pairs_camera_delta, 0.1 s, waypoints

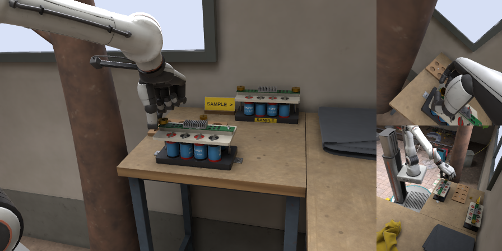R -82 -6 905, 6 90 43, 15 -43 89, 15, tips 24 41 155, 24 93 157, 8 61 105, -14 58 94, -30 56 85. Base. Camera 438, -7 -92 -39

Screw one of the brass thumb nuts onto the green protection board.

position x=+0 y=+6 z=-13 rotation rx=+0.4 ry=+0.3 rz=-0.1 grip=-1 thumb thumb_x=+1 thumb_y=+2 thumb_z=+0 index index_x=+0 index_y=-1 index_z=+0 middle middle_x=+0 middle_y=+0 middle_z=+0 ring ring_x=+0 ring_y=+0 ring_z=+0 little little_x=+0 little_y=+0 little_z=+0 | base forward=+0 left=+0 turn_left=+0.0
